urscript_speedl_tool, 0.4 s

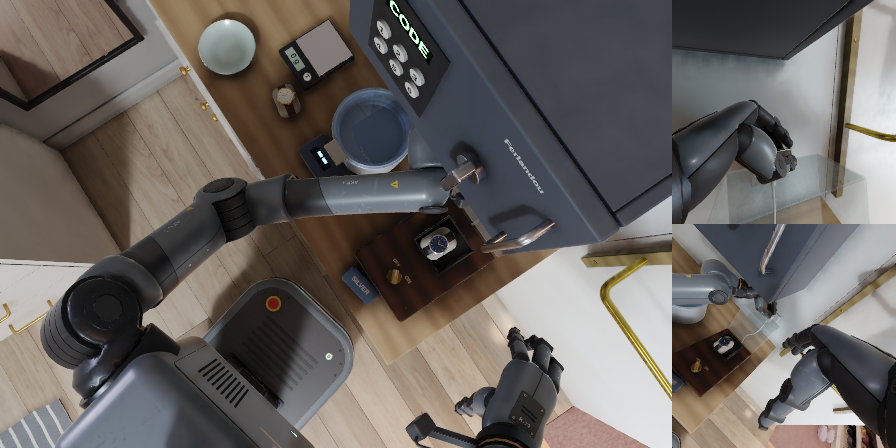R 206 698 -126, 0 100 0, 68 0 73, 96, tips 17 -13 122, 29 106 123, 6 107 125, -18 107 121. L 356 852 152, 66 62 -41, -74 47 -48, 12, tips 18 -29 122, 24 -57 124, 6 -58 124, -13 -55 121. Camera 1906, 0 100 10, 100 0 0

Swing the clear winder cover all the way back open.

speedl(in_tool([0.000, 0.000, 0.000, 0.00, 0.00, 0.00]), a=5) # right
rq_move(0) # right
set_thumb([0.000, 0.000, 0.000]) # right
set_index([0.000, 0.000, 0.000]) # right
set_middle([0.000, 0.000, 0.000]) # right
set_ring([0.000, 0.000, 0.000]) # right
speedl(in_tool([0.010, -0.009, -0.011, 0.04, 0.00, 0.03]), a=5) # left
rq_move(216) # left
set_thumb([0.001, 0.003, 0.002]) # left
set_index([0.000, -0.002, 0.000]) # left
set_middle([0.000, -0.003, 0.000]) # left
set_ring([-0.001, -0.005, 0.000]) # left
